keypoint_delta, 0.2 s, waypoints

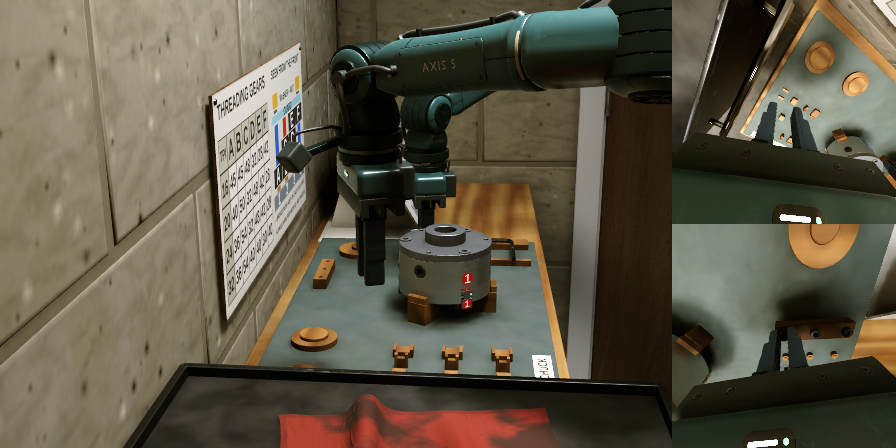R 130 459 1372, 0 100 1, -3 -1 100, 11. L 28 337 924, 0 100 0, -20 0 98, 21. Base. Camera 505, -1 30 96, 100 3 0

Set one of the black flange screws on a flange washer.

R499436500499500510500500488 L500501500 B500500500
